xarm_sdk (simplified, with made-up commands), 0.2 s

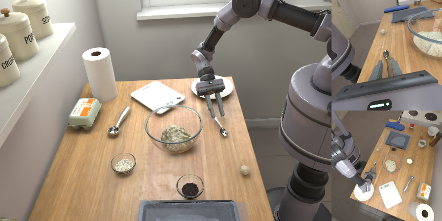R 388 165 46, -60 56 -57, 68 73 0, 28. Camera 2 1019 813, 47 -62 -62, -82 -56 -6
arm.set_servo_cartesian([388.3, 164.6, 46.5, -179.8, -55.0, 136.9])
arm.set_gripper_position(215)

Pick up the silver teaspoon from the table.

arm.set_servo_cartesian([387.0, 165.0, 41.5, -179.8, -55.0, 136.7])
